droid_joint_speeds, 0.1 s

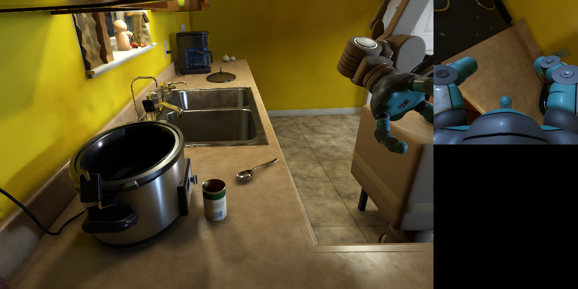R joints 72 22 156 67 88 -16, 340 -302 252, 88 25 -40, 37 -89 27, 89, tips 0 -55 119, 48 28 120, -48 28 120. Torso joints 227. Camera 794 -643 446, -90 -5 -43, -3 100 -5

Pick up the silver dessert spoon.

[0.26, -0.06, -0.07, -0.53, -0.03, -1.06, 0.47, 0.000, 0.077, -0.011, -0.083, -0.052, -0.020, 0.083, -0.052, -0.020, 0.000]
